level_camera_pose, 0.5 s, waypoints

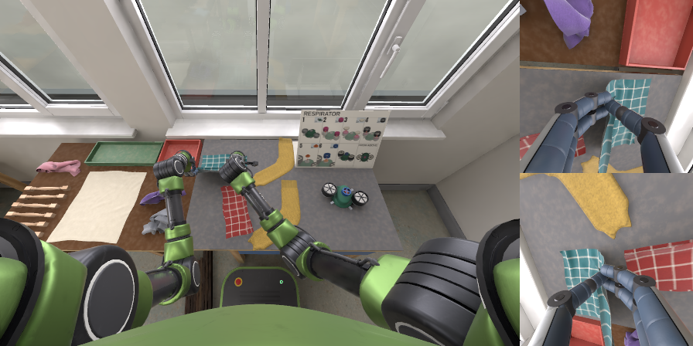R -91 730 482, 0 96 27, 0 27 -96, 0, tips 0 -8 145, 12 1 146, -12 2 147. L -313 730 485, 0 96 28, 1 -28 96, 0, tips 0 7 144, 12 -2 145, -12 -3 146. Base. Head 0 57. Camera 1599, 0 84 54, 100 0 0
R477682370500596527500527404000t500500500i500500500m500500500 L422682371500596528501472596000t500500500i500500500m500500500 B500500500 E500500

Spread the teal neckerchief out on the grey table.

R477683366500596527499527404000t500521489i500485492m500482491 L422683366500596528502472596001t500482490i500513493m500516491
